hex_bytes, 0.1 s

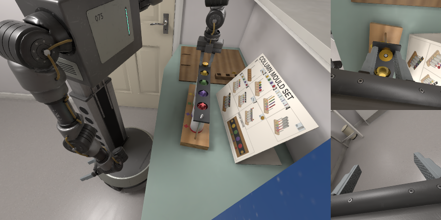R -417 900 352, -90 37 -25, -10 39 92, 110. L 211 432 710, 1 100 0, 96 -1 -27, 33. Base. Camera 1487, 2 74 67, 100 -2 0

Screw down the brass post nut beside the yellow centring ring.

8008008008008008000007FC7FE7FF8087F8544B29800800800
